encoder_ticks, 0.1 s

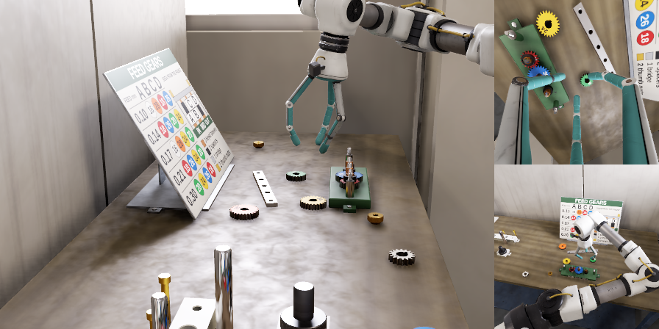R joints 87 112 -69 118 -90 96 -80, 304 -541 988, 11 -14 -98, -9 -99 13, 55, tips 0 -34 199, 29 17 199, -29 17 199. Torso joints 297. Base. Camera 1200 429 1324, -57 -77 -28, -80 60 -1
3041,3325,1267,3387,1027,3139,1139,55,0,-34,199,29,17,199,-29,17,199,297,0,0,2048

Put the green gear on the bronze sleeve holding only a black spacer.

3019,3306,1226,3251,1050,3136,1275,55,0,-34,199,29,17,199,-29,17,199,296,0,0,2048
